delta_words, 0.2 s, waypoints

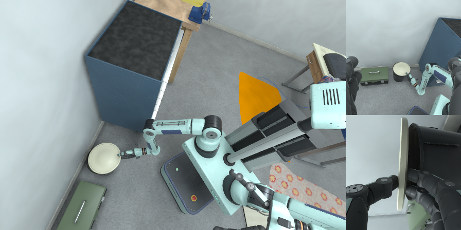R -84 1425 367, -97 15 -20, 14 99 3, 7, tips 0 -17 176, 15 12 177, -15 12 177. L 323 547 13, -78 48 40, 35 -19 92, 152, tips 0 92 177, 15 -91 178, -15 -91 178. Camera 1732, 21 85 48, 97 -25 0

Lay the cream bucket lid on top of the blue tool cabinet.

R left 5 up 45 away 4 tipaway 1 ccw 2 tipright 3 close 7t500527487i500480491m500480490 L right 0
